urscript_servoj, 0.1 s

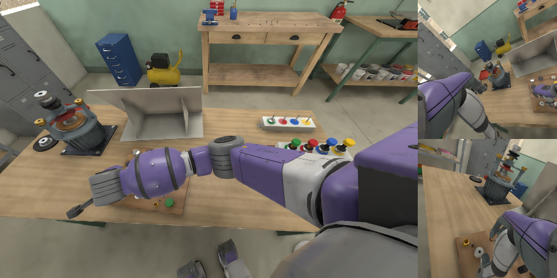R joints 72 -2 -85 86 15 -74 79, 426 205 53, -4 16 -99, 97 23 -1, 25, tips 17 20 106, 16 75 107, 6 44 74, -10 40 66. L joints 80 116 -31 128 105 -69 23, 339 383 429, 0 0 -100, -100 0 0, 96, tips 15 12 123, 21 -106 124, 4 -106 125, -12 -107 122. Torso joints 450. Base. Head -24 53. Camera 146 -30 567, 55 -25 -80, -41 -91 0
servoj([1.2590, -0.0426, -1.4867, 1.4979, 0.2559, -1.2924, 1.3862]) # right
rq_move(190) # right
set_thumb([0.017, 0.020, 0.106]) # right
set_index([0.016, 0.075, 0.107]) # right
set_middle([0.006, 0.044, 0.074]) # right
set_ring([-0.010, 0.040, 0.066]) # right
servoj([1.4042, 2.0325, -0.5324, 2.2267, 1.8412, -1.1958, 0.4059]) # left
rq_move(0) # left
set_thumb([0.015, 0.012, 0.123]) # left
set_index([0.021, -0.106, 0.124]) # left
set_middle([0.004, -0.106, 0.125]) # left
set_ring([-0.012, -0.107, 0.122]) # left
set_torso([0.450])
set_base([0.000, 0.000, 0.0000])
set_head([-0.4205, 0.9261])

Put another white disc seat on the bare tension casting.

servoj([1.2416, -0.0652, -1.4955, 1.4525, 0.2332, -1.2616, 1.3927]) # right
set_base([0.000, 0.000, -0.0001])
set_head([-0.4229, 0.9264])
